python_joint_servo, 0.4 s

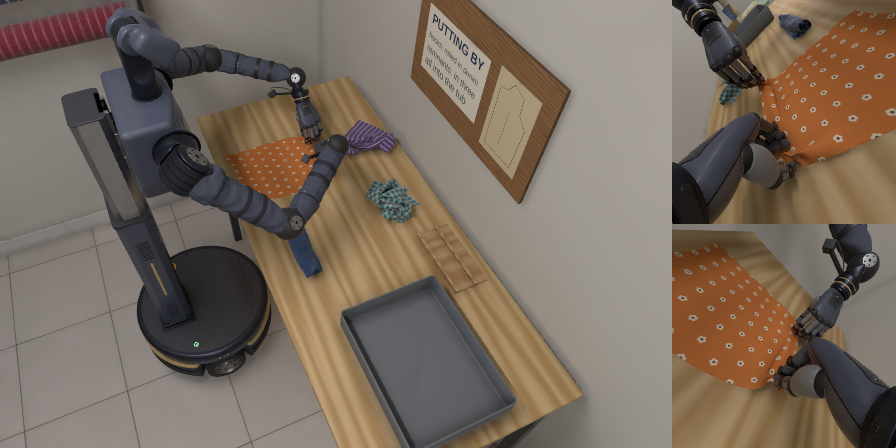R joints 43 21 -47 83 70 -73 -53, 538 -33 50, 8 1 -100, 0 100 1, 0, tips 15 44 125, 22 50 125, 5 50 126, -12 47 122, -28 49 109. L joints 57 38 -71 72 101 -62 -70, 553 165 14, 1 1 -100, 0 100 1, 24, tips 15 -29 123, 21 -66 124, 4 -70 124, -12 -69 122, -27 -72 109. Torso joints 701. Base. Camera 7 -1225 1414, 27 55 -79, 90 -43 1
right.servo_j([0.751, 0.363, -0.824, 1.444, 1.220, -1.272, -0.920])
right.gripper.move(0.000)
right.move_thumb(0.015, 0.044, 0.125)
right.move_index(0.022, 0.050, 0.125)
right.move_middle(0.005, 0.050, 0.126)
right.move_ring(-0.012, 0.047, 0.122)
right.move_little(-0.028, 0.049, 0.109)
left.servo_j([0.988, 0.661, -1.247, 1.251, 1.762, -1.090, -1.229])
left.gripper.move(0.024)
left.move_thumb(0.015, -0.029, 0.123)
left.move_index(0.021, -0.066, 0.124)
left.move_middle(0.004, -0.070, 0.124)
left.move_ring(-0.012, -0.069, 0.122)
left.move_little(-0.027, -0.072, 0.109)
torso.move(0.701)
base.move(0.000, 0.000, 0.000)

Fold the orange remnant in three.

right.servo_j([0.752, 0.362, -0.824, 1.442, 1.221, -1.272, -0.921])
right.move_thumb(0.020, 0.081, 0.105)
right.move_index(0.019, 0.028, 0.115)
right.move_middle(0.005, 0.037, 0.119)
right.move_ring(-0.012, 0.048, 0.122)
right.move_little(-0.028, 0.050, 0.109)
left.servo_j([0.986, 0.652, -1.252, 1.249, 1.755, -1.087, -1.222])
left.gripper.move(0.029)
left.move_thumb(0.015, -0.027, 0.124)
left.move_index(0.021, -0.070, 0.125)
left.move_middle(0.004, -0.070, 0.125)
left.move_ring(-0.012, -0.066, 0.122)
left.move_little(-0.028, -0.068, 0.109)
